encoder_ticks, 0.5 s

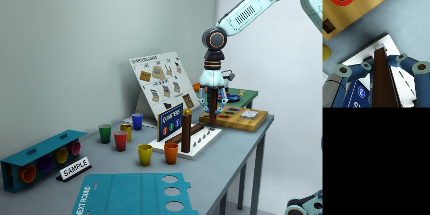R joints -27 25 97 -6 49 -83, 439 228 89, 0 0 -100, -40 92 0, 11, tips 0 -8 145, 23 14 146, -6 1 145. Torso joints 209. Base. Camera 139 1307 398, 40 -88 -26, -91 -42 1
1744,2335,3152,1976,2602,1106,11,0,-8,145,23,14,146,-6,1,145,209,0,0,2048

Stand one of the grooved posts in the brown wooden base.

1806,2258,3173,1993,2651,1266,0,0,10,134,-4,-2,131,16,-9,128,209,0,0,2048
